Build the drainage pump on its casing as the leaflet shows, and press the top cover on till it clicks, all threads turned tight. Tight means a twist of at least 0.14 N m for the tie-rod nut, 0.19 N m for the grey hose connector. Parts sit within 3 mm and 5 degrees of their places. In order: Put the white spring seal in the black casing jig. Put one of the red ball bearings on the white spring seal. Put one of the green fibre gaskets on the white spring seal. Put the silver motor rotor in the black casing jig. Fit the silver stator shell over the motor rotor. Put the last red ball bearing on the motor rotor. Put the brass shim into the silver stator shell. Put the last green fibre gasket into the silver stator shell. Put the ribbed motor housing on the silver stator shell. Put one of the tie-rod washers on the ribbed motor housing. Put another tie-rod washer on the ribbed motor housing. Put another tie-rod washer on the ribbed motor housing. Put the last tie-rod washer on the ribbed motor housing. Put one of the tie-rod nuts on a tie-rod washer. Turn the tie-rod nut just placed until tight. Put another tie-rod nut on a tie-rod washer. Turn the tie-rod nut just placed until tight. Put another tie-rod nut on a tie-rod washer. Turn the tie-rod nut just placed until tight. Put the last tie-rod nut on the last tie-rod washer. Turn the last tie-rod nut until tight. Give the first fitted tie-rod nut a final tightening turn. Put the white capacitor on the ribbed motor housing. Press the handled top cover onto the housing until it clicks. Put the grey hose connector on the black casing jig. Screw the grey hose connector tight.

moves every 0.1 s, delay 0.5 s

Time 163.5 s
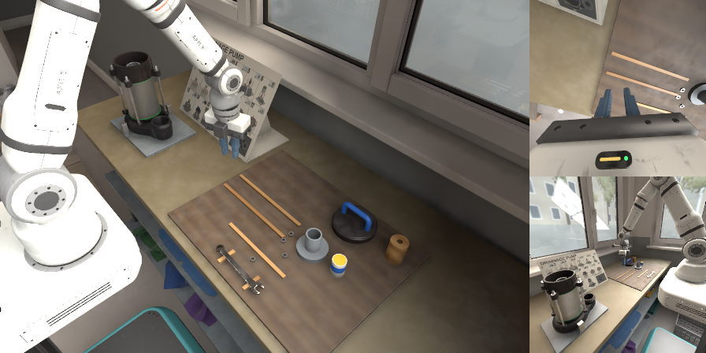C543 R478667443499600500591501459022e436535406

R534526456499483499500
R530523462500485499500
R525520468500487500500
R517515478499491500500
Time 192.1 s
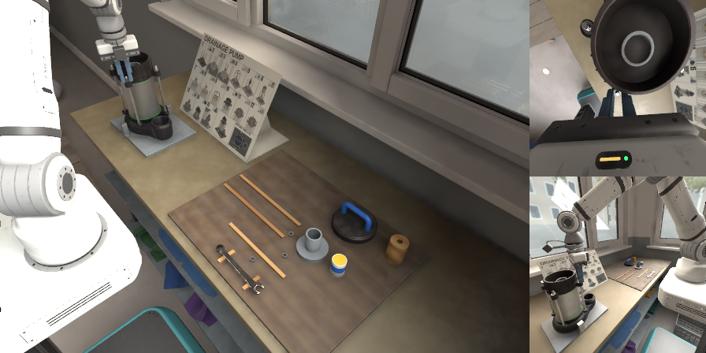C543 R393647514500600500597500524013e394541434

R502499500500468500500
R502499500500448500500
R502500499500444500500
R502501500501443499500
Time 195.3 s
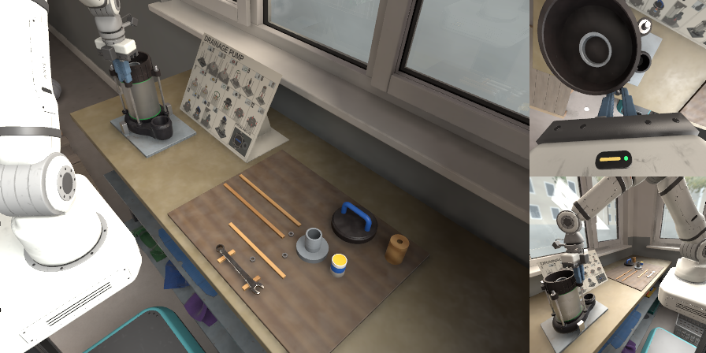C543 R392647515500600500585500447014e394541434

R502499501500451499491
R500499500500490500500
R499500499500532500500
R498500499500553500500
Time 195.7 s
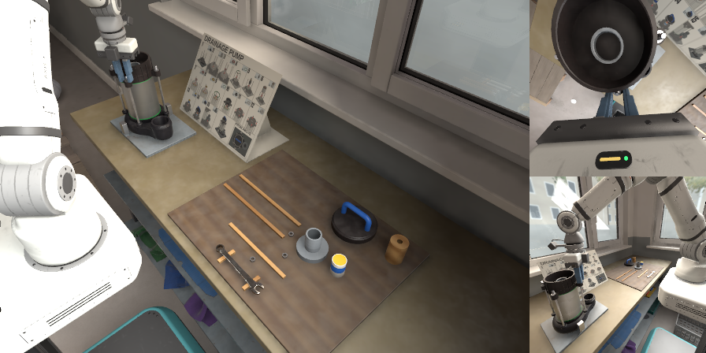C543 R393647514500600500600500507018e394541434

R498500500500557501500
R498500500500556501500
R498500501500548500510
R500500500500510500504
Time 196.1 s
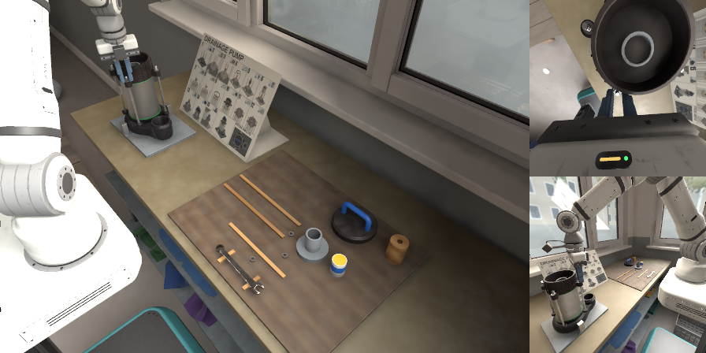C543 R393647515500600500594500533014e394541434

R501500499500468500500
R502500499500448500500
R502500500500444500500
R502500500500444500500
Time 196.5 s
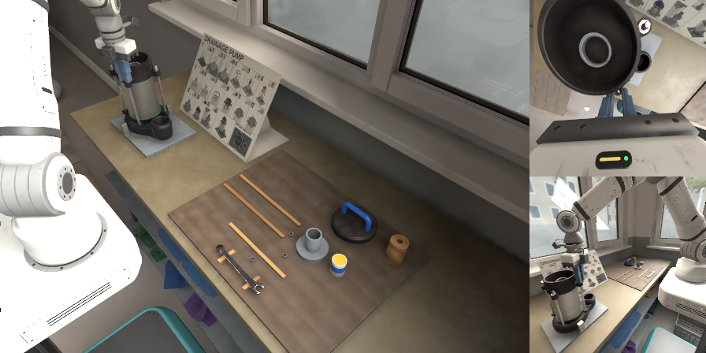C543 R392647515500600500585500448014e394541434

R502500501500451499491
R501499500500490499500
R499499500500532500500
R498499500500552501500
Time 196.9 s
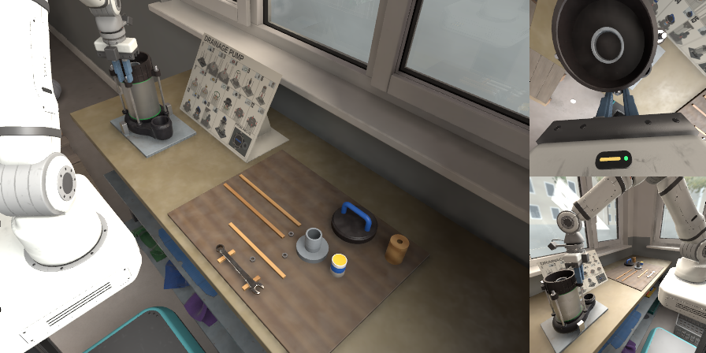C543 R393647514500600500600500496018e394541434

R498499500500556501500
R498499501500557500500
R499499501500549500510
R500499500500510500504
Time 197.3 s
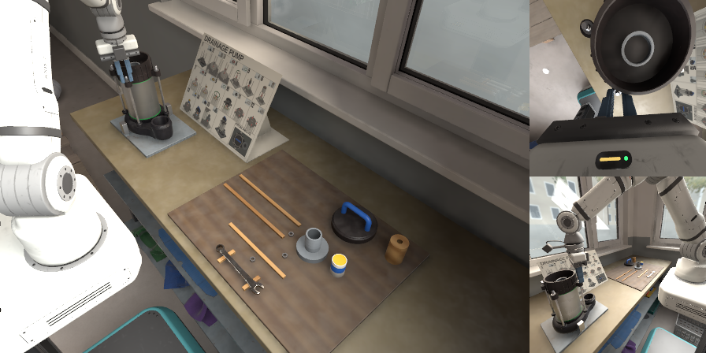C543 R393647514500600499597500524014e394541434

R502499499501468500500
R502500499501448500500
R502500500500444499500
R502500501500443499500
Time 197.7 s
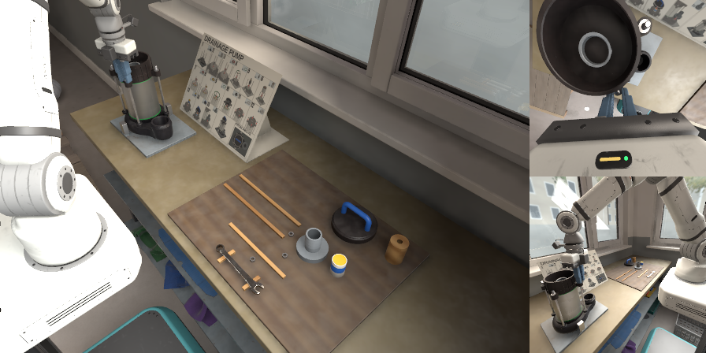C543 R392647515500600500585500447015e394542434

R501500500500451500491
R500500499500490500500
R499500499500532500500
R499500499499552500500
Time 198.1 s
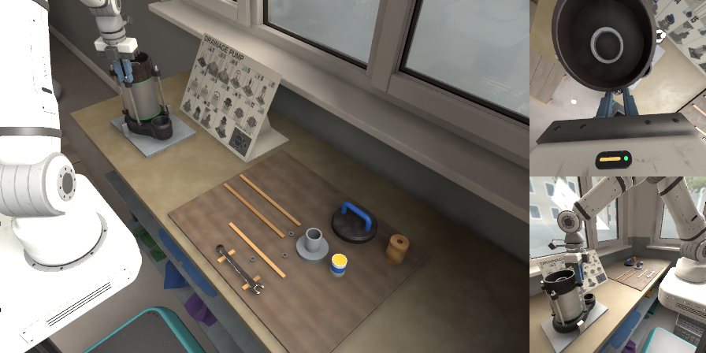C543 R393647514500600500600500496018e394541434

R498500499499556501495
R498500500500557501500
R498500500500549500510
R500500499500510500504
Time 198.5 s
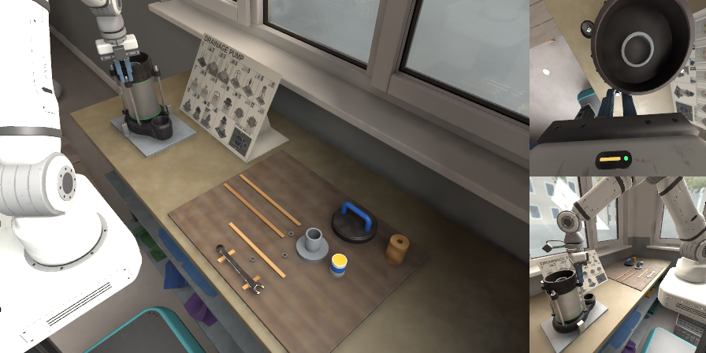C543 R393647515500600500594500533014e395541434

R501500499500468500500
R502499499500448500500
R502499500500444500500
R502500501500443500500
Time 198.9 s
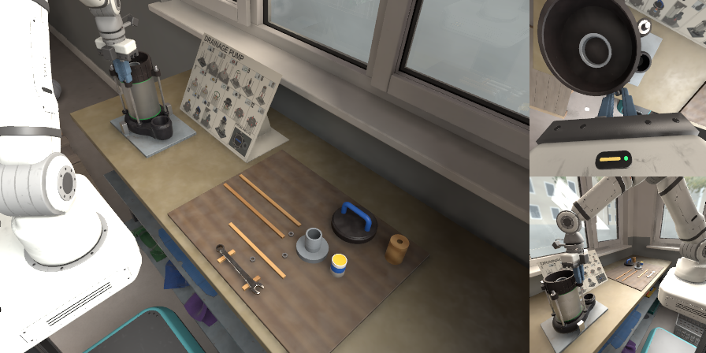C543 R392647515500600500589500454014e394541434

R502500501500451499491
R501500500500490500500
R499500499500532500500
R498500499500552500500
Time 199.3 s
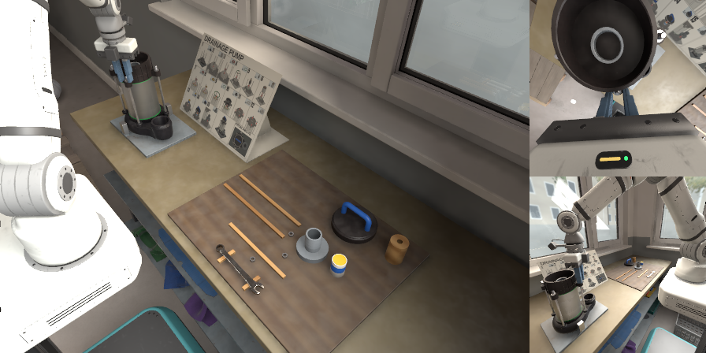C543 R393647514500600500600500496018e394541434

R498500500500556500500
R498500500500557501500
R498500500500549501510
R500500500500510500505
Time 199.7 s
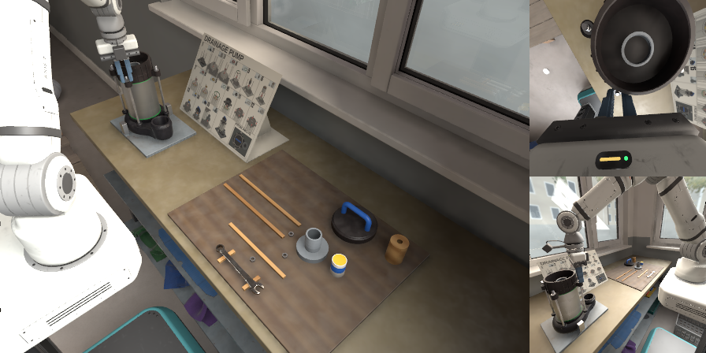C543 R393647515500600500594500533013e395541434

R501499499500468500500
R502499499500448500500
R502500500500444500500
R502500501500443500500
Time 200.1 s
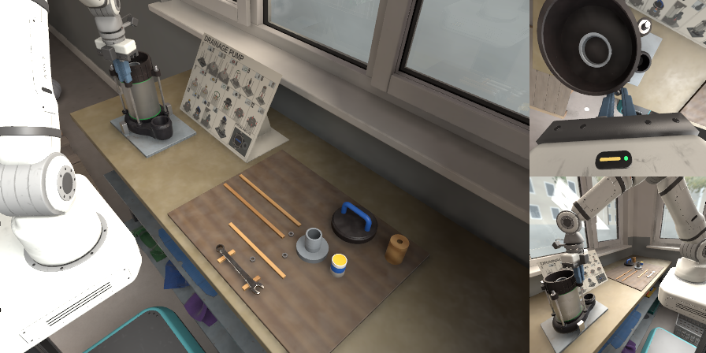C543 R392647515500600500585500447013e394541434

R502500501500451499492
R501500500500490500500
R499500499500532500500
R499500499500552500500
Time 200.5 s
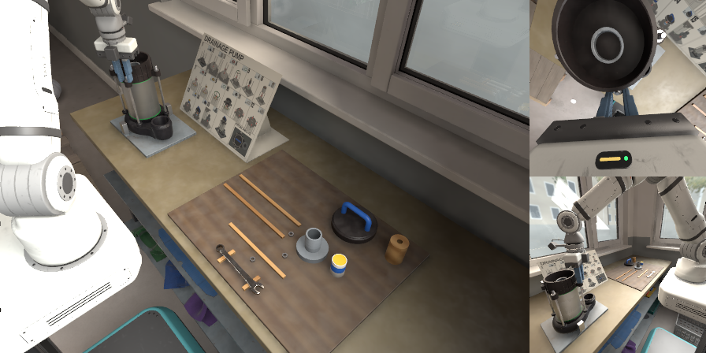C543 R393647514500600500600500496018e394541434

R498500499500556500496
R498500500500557501500
R498500500500553501500
R499500500500533500500
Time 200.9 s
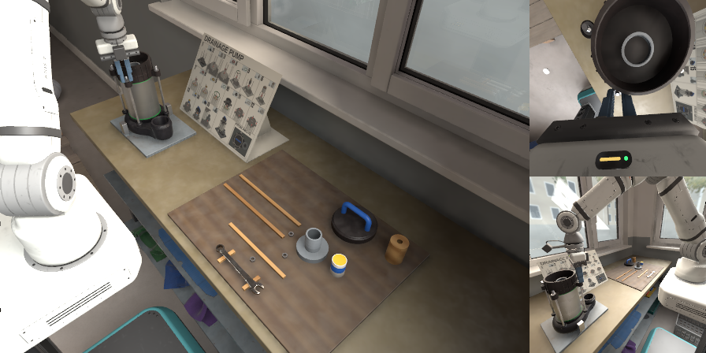C543 R393647515500600500594501533013e395542434

R499500500500512500500
R500500499
hold
R500500499500500500510
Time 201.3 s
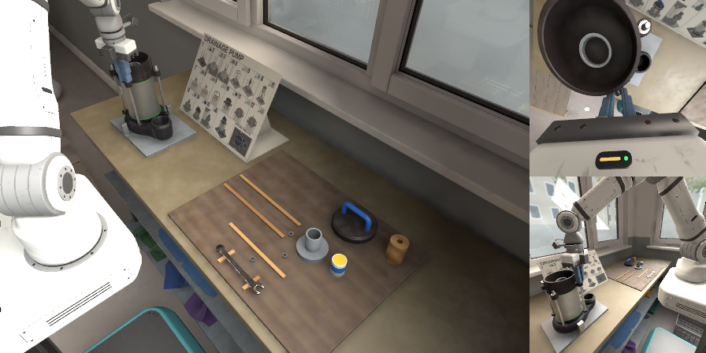C543 R392647515500600500588500453013e394541434

R500500499500500500505
hold
hold
hold
hold
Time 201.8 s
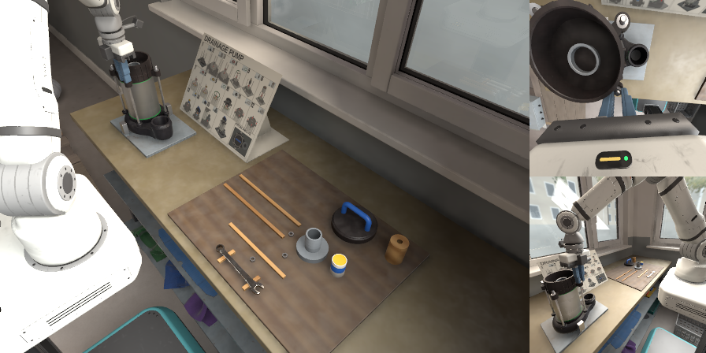C543 R392647515500600500577500437013e394541434

R500490500
R500481500
R500472500
R501469499500500500505
R507478492500499500500
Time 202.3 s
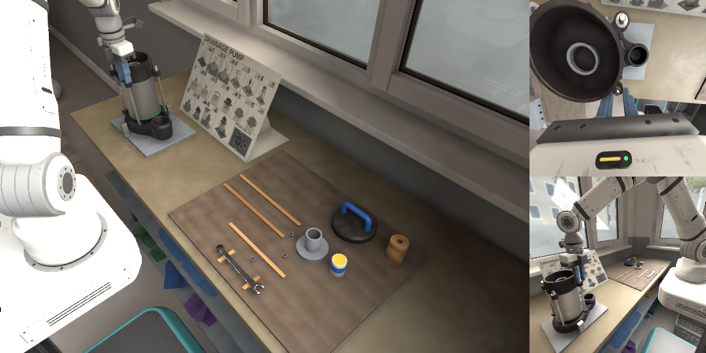C543 R392647515500600500577500437018e394541434

R516492483
R529505470499498500500
R540512460500497500500
R545517454500496500500
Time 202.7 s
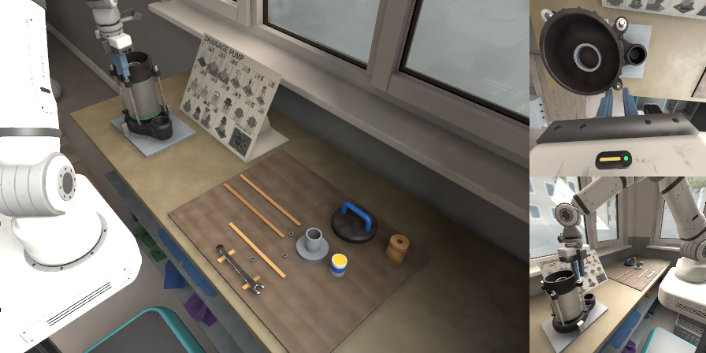C543 R392640515500600500577500437018e394539431

R546519452500496500500
R547520452500496500500
R547520452499496499500
R547521452499496499500
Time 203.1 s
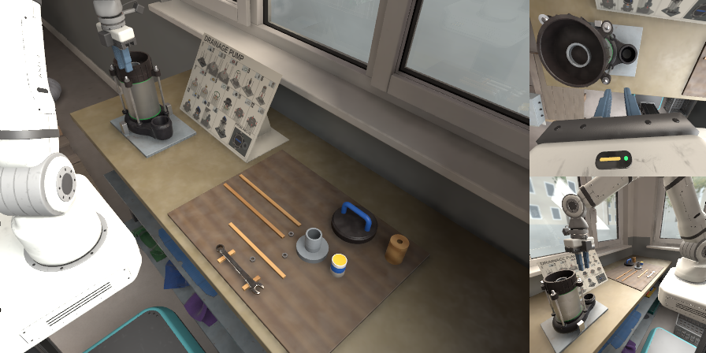C543 R401637505500600500579500439023e399533421

R546522453500496499500
R547522452500497499500
R547522452499497499500
R547522453499496499500
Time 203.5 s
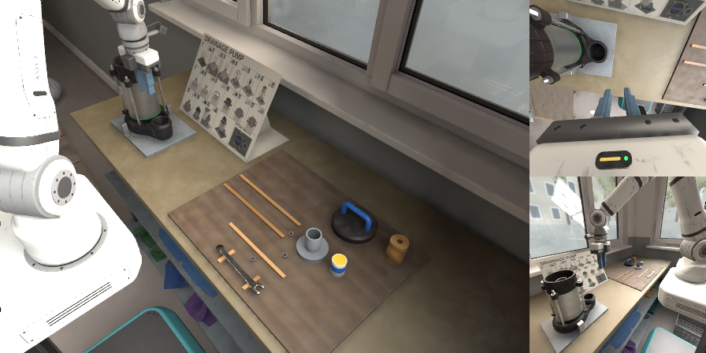C543 R421645484499600501582501443023e406528411

R547523453499496499500
R547523452500496499500
R547523452500496499500
R547524453499496499500
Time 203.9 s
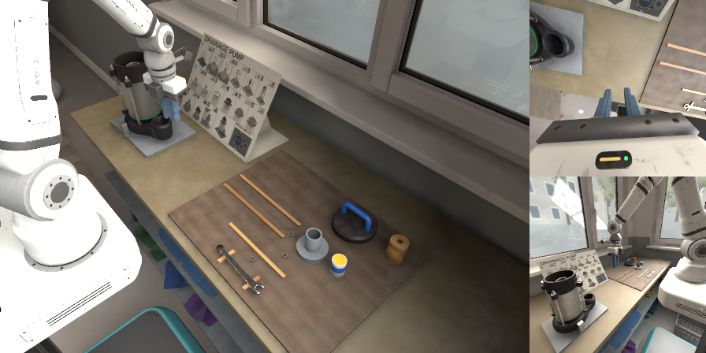C543 R438653466499600501585501447023e412527407

R547524453499496499500
R547524453499496499500
R548524452499497499500
R548524453499497499500
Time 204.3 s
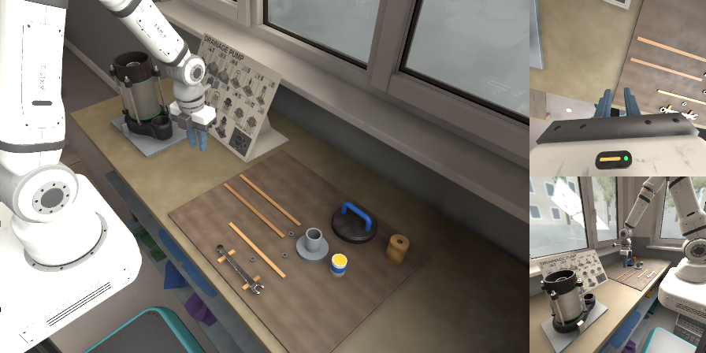C543 R458663446499600501588501452023e422528403

R547524453499496499500
R547525453499496499500
R546525453500496499500
R542523458500497500500
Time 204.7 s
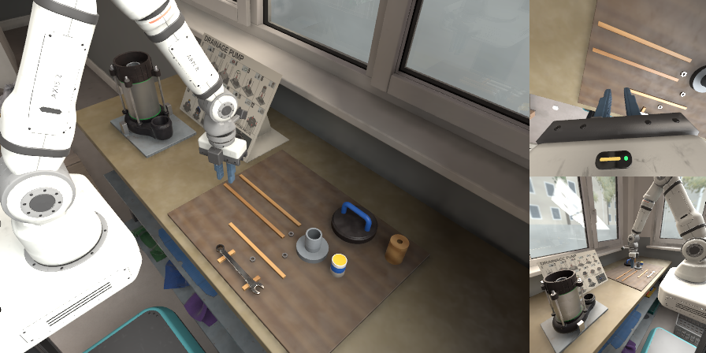C543 R479674422499600500591501458023e443535398

R535519465499497500500
R524515477499498499500
R515510487
R507505494
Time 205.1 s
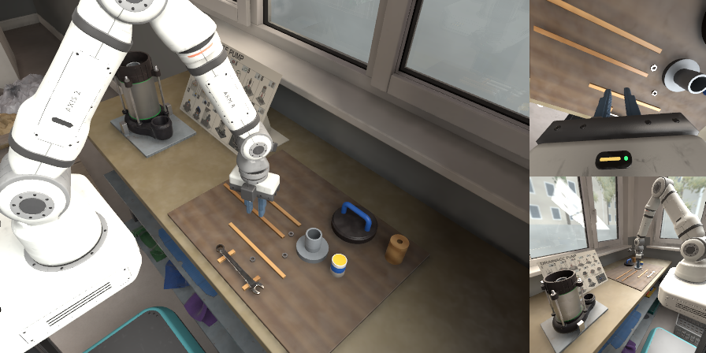C543 R496683405500600500593500463023e456542391

R503501498
hold
hold
R501506500
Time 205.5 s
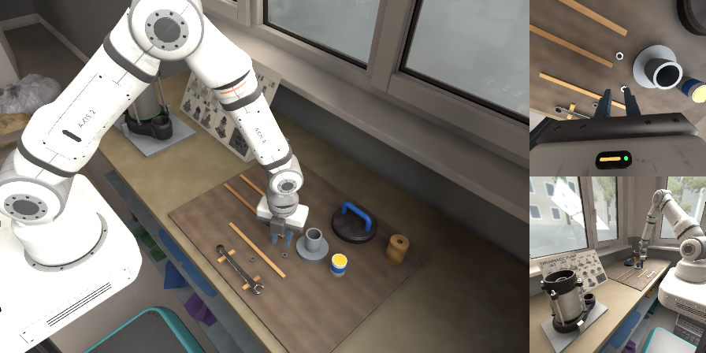C543 R511692389499600500594501467023e468552382

R501512501
R500517501
R500516500
R500513500
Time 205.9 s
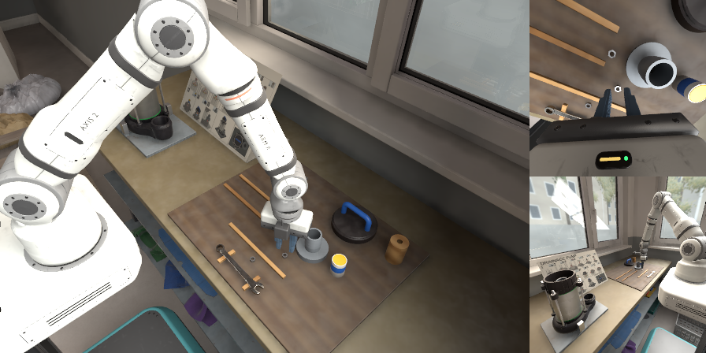C543 R512693388500600500594500467023e469552382

R500508500
R500504500
R500502500500500500487
hold
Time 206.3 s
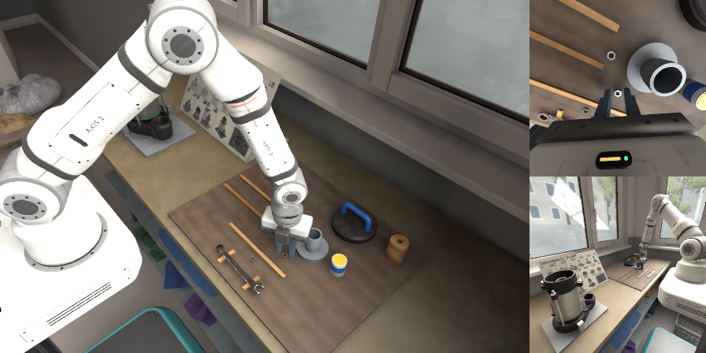C543 R512699388500600500594500467023e472555382

hold
hold
hold
R501502499500500500496
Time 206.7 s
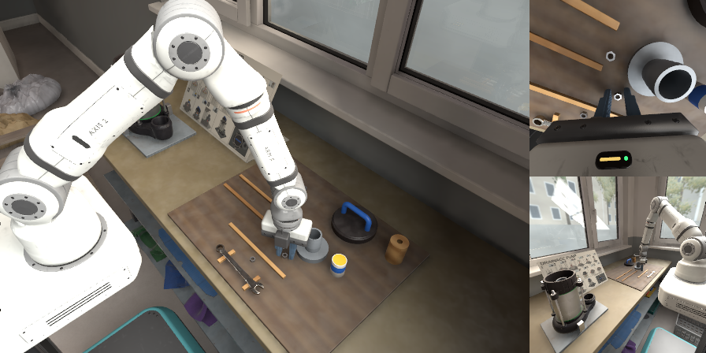C543 R512701388500600500594500467023e474558383

hold
hold
R500502500
R500501500
R499494501
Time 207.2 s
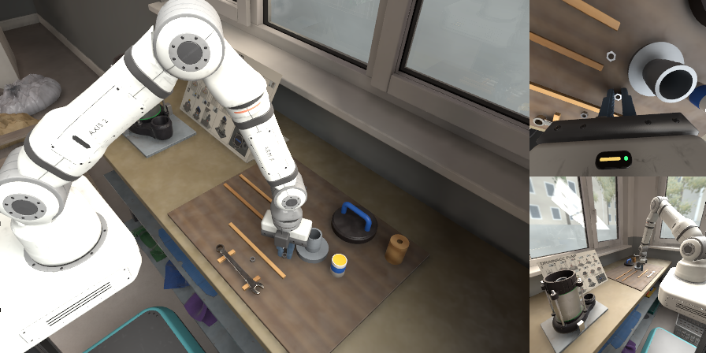C543 R512701388500600500594500467013e474558383

R497485504500499499500
R488473516500498500500
R478465529500496500500
R471463541500494500500
R466465547500493500500
R464468550500493501500
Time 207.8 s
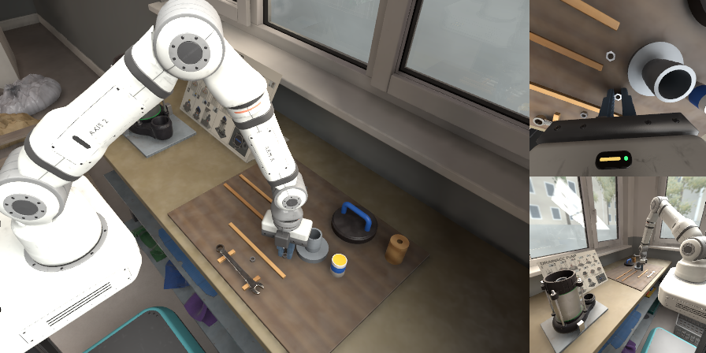C543 R512699389500600500594500467012e472555383

R463471551501493501500
R462473551501493501500
R462473552500493501500
R462474553500493501500
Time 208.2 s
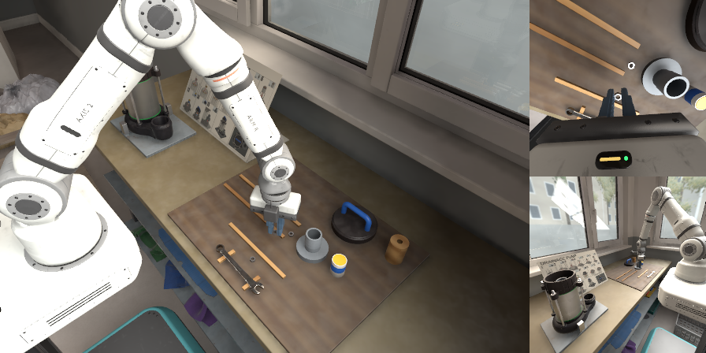C543 R504687400501600500596499472012e461546389

R462476553501492501500
R461477553501492501500
R461477553501493500500
R461477554501493500500
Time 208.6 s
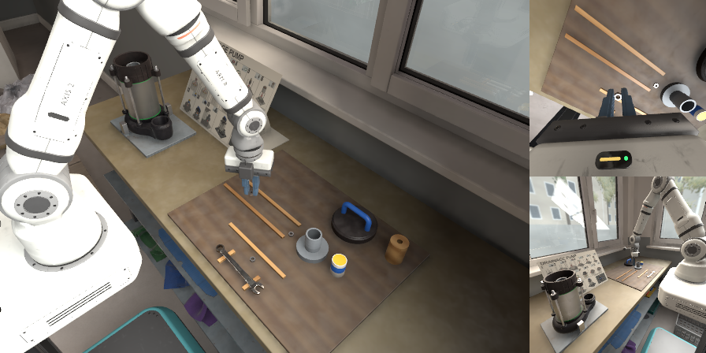C543 R487672424500600500599500483012e441535400

R461477554500492501500
R461478554500492501500
R461479554501493501500
R461480554501493501500
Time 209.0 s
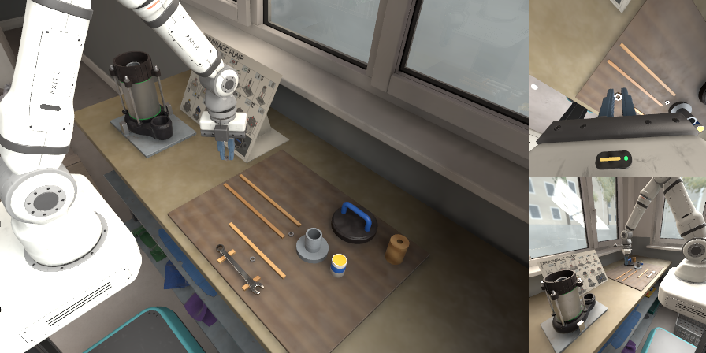C543 R471662447500600499600500494012e427531405

R461481555501492501500
R461482555500492501500
R461482555500492500500
R461482554501493500500
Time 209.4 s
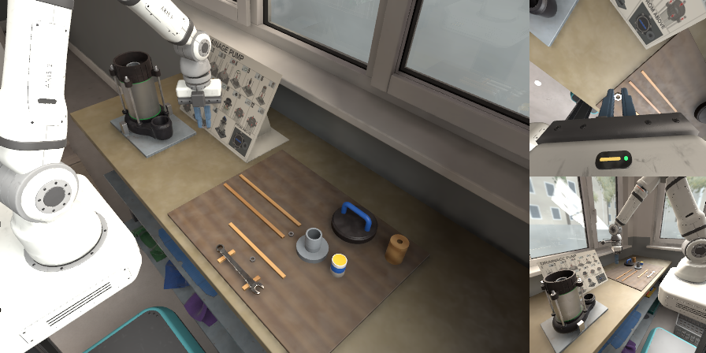C543 R456654467501600499600499504012e420530410

R460483554501493501500
R460484554500492501500
R461486555500492500500
R460487555501492500500
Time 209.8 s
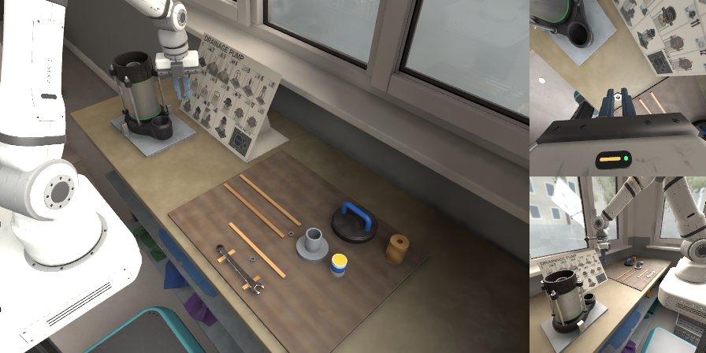C543 R440645490500600499599500516012e413533418

R460488554501492501500
R461491554501493501500
R462495553501493500500
R468500545501494500500
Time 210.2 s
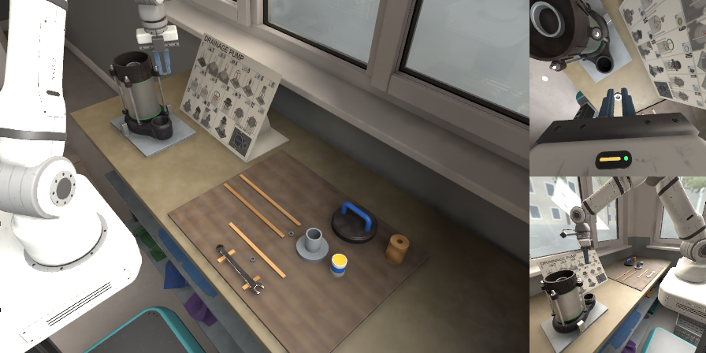C543 R423638513500600499596500527012e407540431

R475504535500495500500
R484508522500497500500
R492511512501498500500
R497509505
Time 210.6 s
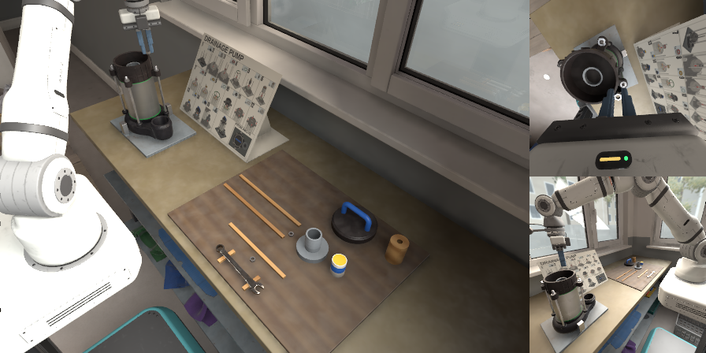C543 R406633537500600500593500537012e400553447

R499507501
hold
hold
hold
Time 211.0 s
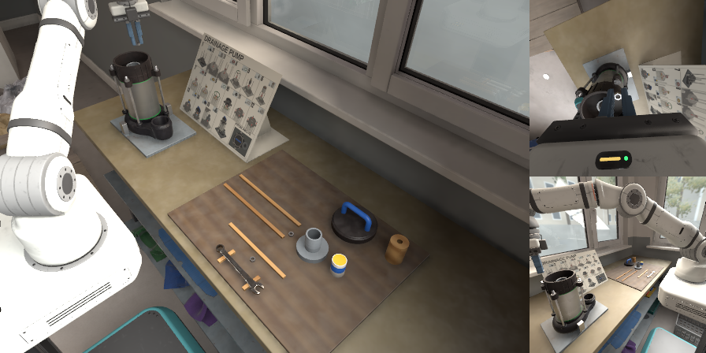C543 R395634553500600499590500544012e395572460

hold
R501505500
R502510500
R501514500
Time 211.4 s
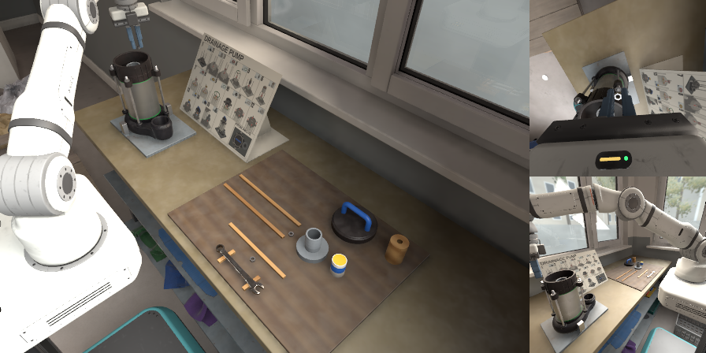C543 R394638554500600500589500545012e395574461

R500515500
R500512500
R500507499
hold
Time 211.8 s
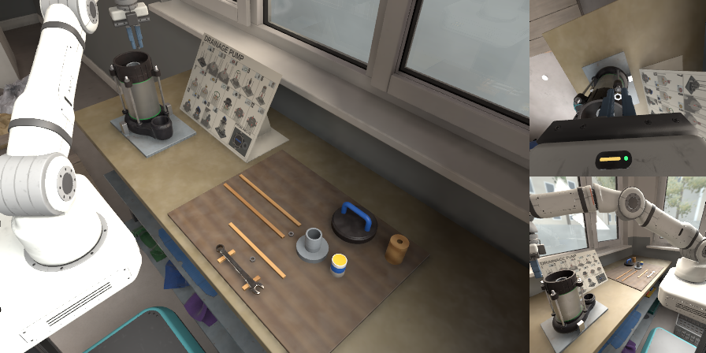C543 R394639554500600500589500545012e395574461

R500501500
hold
hold
R500503500500494500500
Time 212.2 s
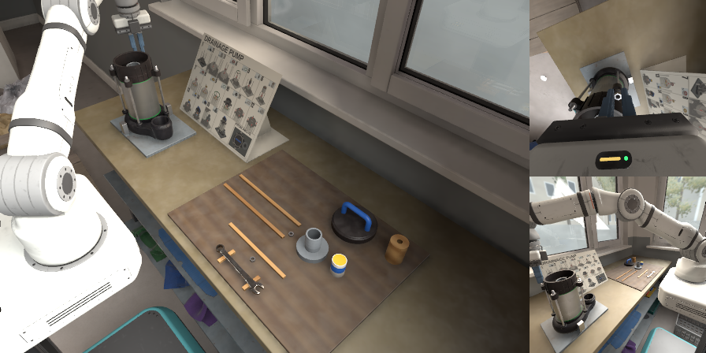C543 R394644554500600500589500545013e395575461

R500505500500493500500
R501504500500515500500
R503501501500541501500
R503501500500554501500
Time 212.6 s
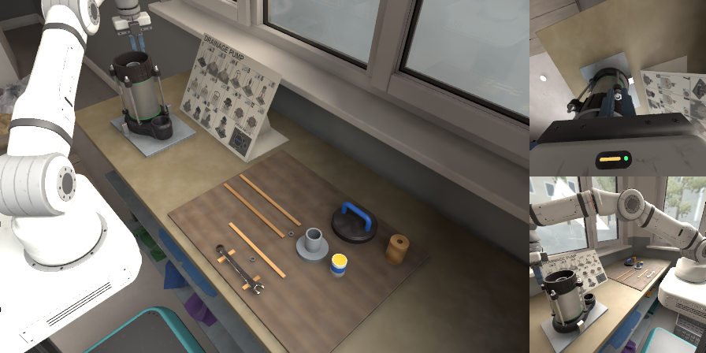C543 R394645554500600500589500545012e395575461

R504501500500557500500
R504501499499557500500
R503501499499549500510
R502501500500510500505
